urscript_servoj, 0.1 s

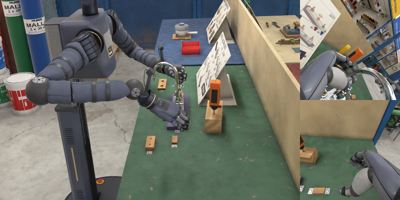R joints 112 106 -121 123 75 -38 49, 434 -393 172, 15 47 -87, 95 -31 0, 68, tips 15 5 124, 21 88 126, 4 88 125, -13 89 122, -27 89 109. L joints 15 47 -50 123 -14 -6 144, 429 7 190, 1 -100 -1, -100 -1 1, 9, tips 16 -33 124, 27 -56 125, 5 -58 125, -12 -57 121, -28 -55 109. Torso joints 765. Base. Camera 500 -1588 838, -12 89 -43, 99 10 -6
servoj([1.9499, 1.8570, -2.1200, 2.1485, 1.3122, -0.6709, 0.8579]) # right
rq_move(74) # right
set_thumb([0.015, 0.005, 0.124]) # right
set_index([0.021, 0.088, 0.126]) # right
set_middle([0.004, 0.088, 0.125]) # right
set_ring([-0.013, 0.089, 0.122]) # right
set_little([-0.027, 0.089, 0.109]) # right
servoj([0.2547, 0.8123, -0.8735, 2.1492, -0.2420, -0.1033, 2.5126]) # left
rq_move(232) # left
set_thumb([0.016, -0.033, 0.124]) # left
set_index([0.027, -0.056, 0.125]) # left
set_middle([0.005, -0.058, 0.125]) # left
set_ring([-0.012, -0.057, 0.121]) # left
set_little([-0.028, -0.055, 0.109]) # left
set_torso([0.765])
set_base([0.000, 0.000, 0.0000])

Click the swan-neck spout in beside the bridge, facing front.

rq_move(72) # right
set_index([0.021, 0.089, 0.126]) # right
set_middle([0.004, 0.089, 0.125]) # right
set_ring([-0.013, 0.088, 0.122]) # right
set_little([-0.028, 0.091, 0.108]) # right
servoj([0.2564, 0.8127, -0.8739, 2.1500, -0.2411, -0.1042, 2.5133]) # left
rq_move(255) # left
set_thumb([0.019, -0.071, 0.105]) # left
set_index([0.020, -0.036, 0.115]) # left
set_middle([0.005, -0.046, 0.120]) # left
set_ring([-0.011, -0.053, 0.119]) # left
set_base([0.000, 0.000, -0.0001])
